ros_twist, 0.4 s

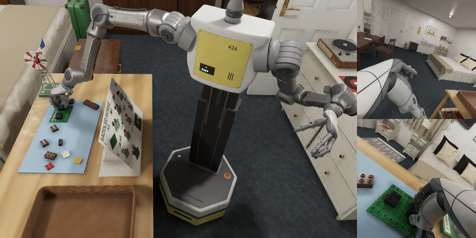R 309 -798 40, 2 0 -100, 45 -89 1, 25, tips 15 28 134, 25 70 135, 7 70 135, -12 47 60. L 247 406 359, 50 -63 -59, -81 -59 -6, 104, tips 9 10 133, 25 -112 135, 6 -113 135, -11 -113 131. Camera 1012 178 1066, -65 -24 -72, -41 91 7

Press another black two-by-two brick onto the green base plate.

right_twist: {linear: {x: -0.001, y: 0.003, z: -0.022}, angular: {x: 0.00, y: 0.00, z: 0.00}}
right_gripper: {position: 0.010}
right_thumb: {thumb_x: 0.005, thumb_y: 0.000, thumb_z: -0.003}
right_index: {index_x: 0.000, index_y: 0.000, index_z: 0.000}
right_middle: {middle_x: 0.000, middle_y: 0.000, middle_z: 0.000}
right_ring: {ring_x: 0.000, ring_y: 0.000, ring_z: 0.000}
left_twist: {linear: {x: -0.002, y: 0.004, z: -0.001}, angular: {x: 0.00, y: 0.00, z: 0.00}}
left_gripper: {position: 0.104}
left_thumb: {thumb_x: 0.000, thumb_y: 0.000, thumb_z: 0.000}
left_index: {index_x: 0.000, index_y: 0.000, index_z: 0.000}
left_middle: {middle_x: 0.000, middle_y: 0.000, middle_z: 0.000}
left_ring: {ring_x: 0.000, ring_y: 0.000, ring_z: 0.000}
